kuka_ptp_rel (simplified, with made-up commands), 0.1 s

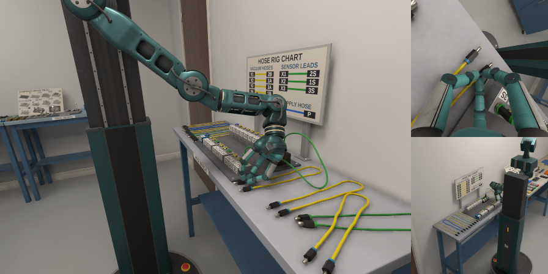R joints -74 41 38 -34 -89 -129, 254 371 897, -13 -54 -83, -94 -20 28, 8, tips 0 -10 151, 13 8 151, -10 6 151. Torso joints 790. Base. Camera 778 65 1230, -91 30 -30, 33 94 -6

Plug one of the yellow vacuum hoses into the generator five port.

PTP_REL {A1 -0.15, A2 -0.22, A3 1.35, A4 -0.22, A5 -1.07, A6 -0.50}
GRIP(0.0)
